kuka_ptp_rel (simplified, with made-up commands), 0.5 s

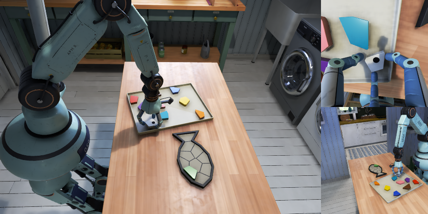R joints -20 32 125 -8 16 134, 350 137 827, 0 0 -100, -28 -96 0, 58, tips 0 -37 147, 32 19 147, -32 18 147. Torso joints 287. Base. Camera 356 -583 1604, 3 73 -69, 100 -2 3

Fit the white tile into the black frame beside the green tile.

PTP_REL {A1 -0.57, A2 0.71, A3 -0.21, A4 -0.52, A5 -0.45, A6 1.09}
GRIP(58.1)
